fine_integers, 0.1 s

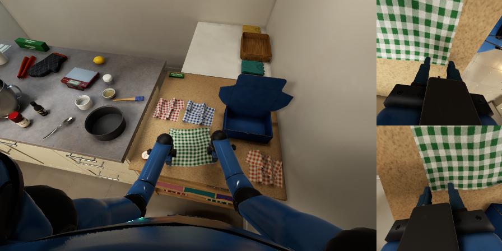R 506 -90 37, -1 0 -100, 97 25 0, 40. L 457 161 38, 0 0 -100, -100 -7 0, 40. Base. Head 7 56. Camera 101 9 948, 55 7 -83, 12 -99 0
50588,-9049,3727,-19252,-24747,12,3997,45743,16109,3819,22946,-21431,-7,4049,0,0,0,1195,9790

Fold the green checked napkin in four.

50604,-9049,2495,-19223,-24775,-22,3997,45759,16110,2488,22956,-21435,8,4049,0,4,1,1198,9789
